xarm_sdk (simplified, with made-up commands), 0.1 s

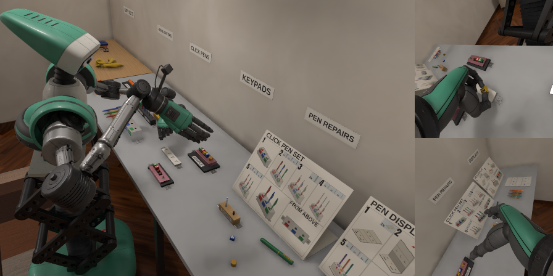R 477 -291 408, 66 46 -59, 43 -88 -20, 96, tips 15 -12 123, 21 106 124, 4 106 125, -13 107 122, -28 104 102. L 431 138 77, 1 1 -100, 34 94 1, 5, tips 18 -32 107, 18 -60 108, 7 -45 63, -10 -43 56, -22 -42 51. Base. Camera 223 -1138 919, 27 79 -54, 95 -29 6
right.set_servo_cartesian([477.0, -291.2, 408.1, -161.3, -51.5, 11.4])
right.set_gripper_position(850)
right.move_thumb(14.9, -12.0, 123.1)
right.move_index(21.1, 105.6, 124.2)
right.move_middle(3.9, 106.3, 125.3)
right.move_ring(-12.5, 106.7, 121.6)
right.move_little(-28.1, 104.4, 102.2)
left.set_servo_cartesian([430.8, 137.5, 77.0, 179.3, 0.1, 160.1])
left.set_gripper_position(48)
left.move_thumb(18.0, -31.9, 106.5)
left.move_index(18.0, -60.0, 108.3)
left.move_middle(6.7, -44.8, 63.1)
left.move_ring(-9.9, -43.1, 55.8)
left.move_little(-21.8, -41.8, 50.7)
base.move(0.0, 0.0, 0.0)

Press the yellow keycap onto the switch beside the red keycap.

right.set_servo_cartesian([477.1, -291.3, 408.3, -161.2, -51.5, 11.3])
left.set_servo_cartesian([413.9, 82.1, 74.5, 179.6, -0.1, 145.1])
left.set_gripper_position(0)
left.move_thumb(17.3, -35.8, 103.6)
left.move_index(19.1, -52.9, 104.3)
left.move_middle(6.7, -44.8, 63.0)
left.move_ring(-10.0, -43.3, 55.7)
left.move_little(-21.3, -41.4, 51.0)
base.move(-0.1, 0.1, 0.0)
